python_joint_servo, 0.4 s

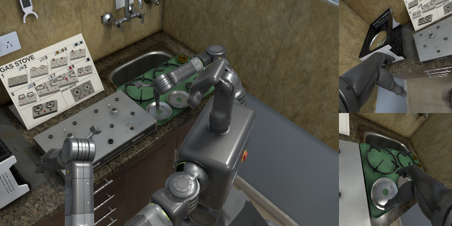R joints 75 61 -81 132 48 -115 125, 380 -313 914, 2 -2 -100, 47 -88 3, 96, tips 15 -12 123, 21 106 124, 4 106 125, -13 107 122, -28 104 102. L joints 90 75 -54 127 81 -93 48, 394 309 1111, 0 0 -100, -100 0 0, 96, tips 15 12 123, 21 -106 124, 4 -106 125, -13 -107 122, -28 -104 102. Torso joints 280. Base. Camera -129 724 2039, 27 -63 -72, -89 -45 6
right.servo_j([1.304, 1.071, -1.412, 2.303, 0.834, -2.004, 2.176])
right.gripper.move(0.096)
right.move_thumb(0.015, -0.012, 0.123)
right.move_index(0.021, 0.106, 0.124)
right.move_middle(0.004, 0.106, 0.125)
right.move_ring(-0.013, 0.107, 0.122)
right.move_little(-0.028, 0.104, 0.102)
left.servo_j([1.576, 1.311, -0.950, 2.209, 1.408, -1.626, 0.841])
left.gripper.move(0.096)
left.move_thumb(0.015, 0.012, 0.123)
left.move_index(0.021, -0.106, 0.124)
left.move_middle(0.004, -0.106, 0.125)
left.move_ring(-0.013, -0.107, 0.122)
left.move_little(-0.028, -0.104, 0.102)
torso.move(0.280)
base.move(0.000, 0.000, 0.000)

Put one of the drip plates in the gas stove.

right.servo_j([1.297, 1.059, -1.446, 2.285, 0.832, -2.008, 2.237])
left.servo_j([1.574, 1.311, -0.951, 2.210, 1.406, -1.625, 0.842])
